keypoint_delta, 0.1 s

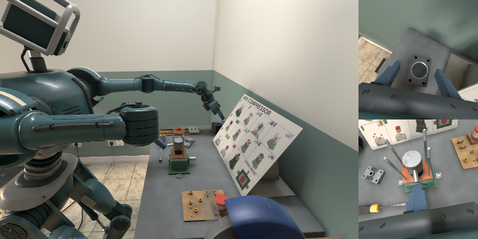R -72 391 663, 66 75 5, 8 0 -100, 0. L 229 383 998, 54 82 19, 32 1 -95, 78. Base. Camera 497, 0 38 93, 100 1 0

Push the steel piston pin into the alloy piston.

R503500500 L500500500
